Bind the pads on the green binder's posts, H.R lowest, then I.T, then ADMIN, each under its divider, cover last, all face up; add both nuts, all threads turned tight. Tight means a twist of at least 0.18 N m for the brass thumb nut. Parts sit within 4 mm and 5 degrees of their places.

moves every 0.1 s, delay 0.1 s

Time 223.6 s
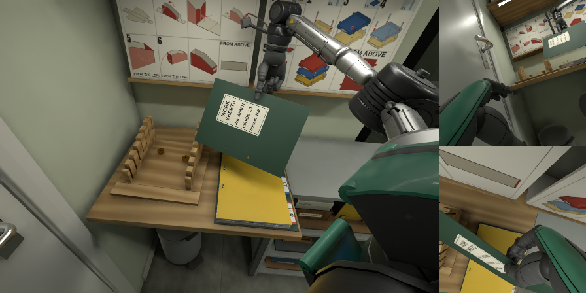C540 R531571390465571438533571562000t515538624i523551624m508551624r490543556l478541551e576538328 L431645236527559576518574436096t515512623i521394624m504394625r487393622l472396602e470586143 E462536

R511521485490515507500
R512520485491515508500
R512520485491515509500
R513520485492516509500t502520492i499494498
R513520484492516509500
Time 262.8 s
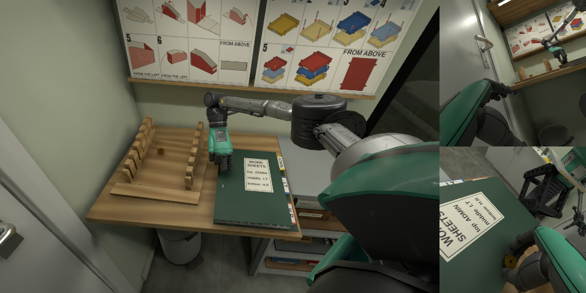C540 R507624371500600500498500400017t516530624i524562626m506561624r490542556l478541552e552552334 L431645235527559576518574436096t515512623i521394624m504394625r487393622l472396602e470586143 E462536

R500499500500558500500t501514496i498491497m499495498
R499499500500559500500t501516495i498490496m500494498
R499499500500559501500t501515495m500495498
R500499500500559501500t501517495
R500499500500559500500t501516495i499492497m500496498
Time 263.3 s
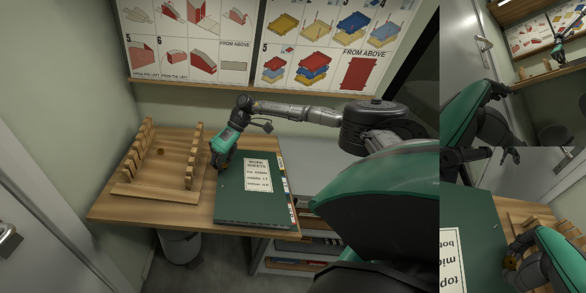C540 R507624371501600500413501451017t515529624i523562625m506560624r490543555l478542551e577549326 L430645235527559576518574436096t515512623i521394624m504394625r487393622l472396602e470586143 E462536

R499499500500555500500
R500500500500548500500t502519494i499490497m500494498
R500500500500542501500t502516495i499492497m500495498
R499499500501528501500t501506498i499497499m500498499
Rt500499500i499501500m500501500
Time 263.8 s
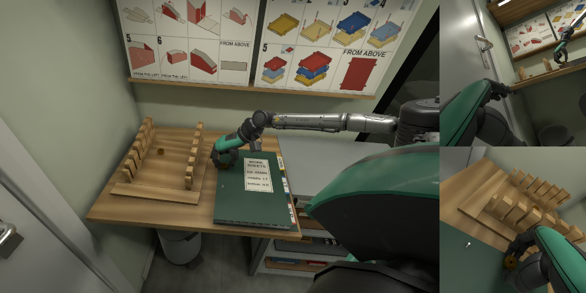C540 R507624371500600500404500527018t514528624i524561625m506561625r490543555l478542551e590543317 L430645236527559576518574436096t515512623i521394624m504394625r487393622l472396602e470586143 E462536

R499499500500489500500t501499500i500502500m500501500
R499499500500470499500t501499500i500503500m500502500
R499499500500458500500t501499500i500503500m500502500
R499500500500450500500t500496500i500505500m500506500r500500501l500500501e469511521
R500500500500444501500t500497500m500506500r500499504l500498503
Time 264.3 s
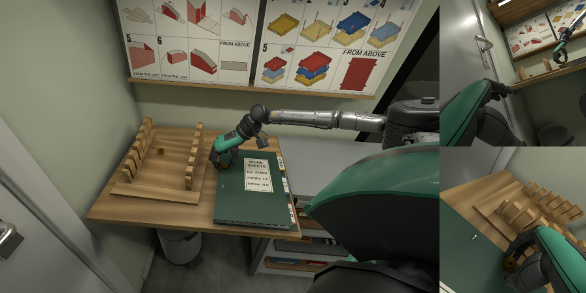C540 R507624371500600500403500477026t515525624i524566625m506565625r490543556l478542551e583547323 L430645236527559576518574436096t515512623i521394624m504394625r487393622l472396602e470586143 E462536

R499499500500441500500t500499500i500503500r500497505l501497504
R500500499500440500500r500498506l501499503
R500500499500440499500i500501500l501498503
R501500500501440499500l501498503
R501500500501441499500r500500502l501499503
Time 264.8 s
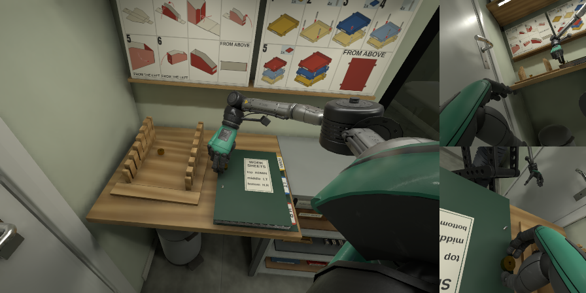C540 R507624371499600500471500404030t515524624i524569625m506569625r490540563l479538556e558552333 L431645236527559576518574436096t515512623i521394624m504394625r487393622l472396602e470586143 E462536

R501500500501441498500r500500502
R501500500501441498500r500500502
R501500501501440498500r500500502l500500501e481491503
R501500501501440499500
R501500501501440499500l500501501
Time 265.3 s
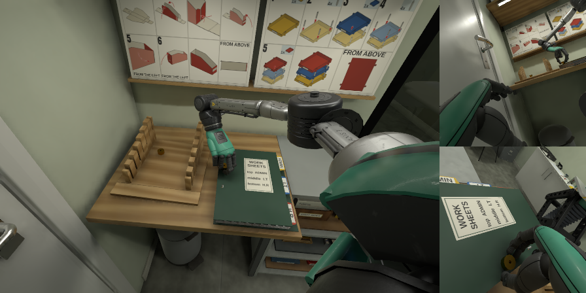C540 R507624371499600499569500427030t515524624i524569625m506569625r490540566l479538559e546550335 L431645236527559576518574436096t515512623i521394624m504394625r487393622l472396602e470586143 E462536

R502500500501441499500
R502500500501441499500
R501500501501441500500
R500500501501441500500
R500500501501441500500
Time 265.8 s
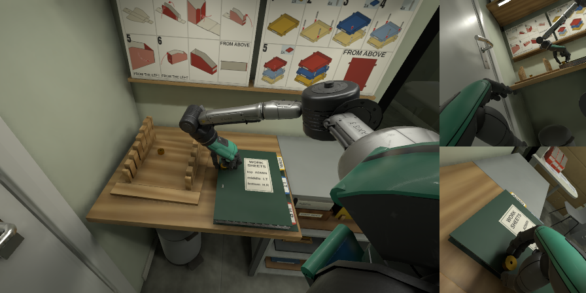C540 R508624371500600500597501524030t515524624i524569625m506569625r490540566l479539559e555545335 L431645236527559576518574436096t515512623i521394624m504394625r487393622l472396602e470586143 E462536

R500500500500442500500
R500500500500442500500e540489488
R500499500501441500500
R500500500501441500500
R500500501500441500500
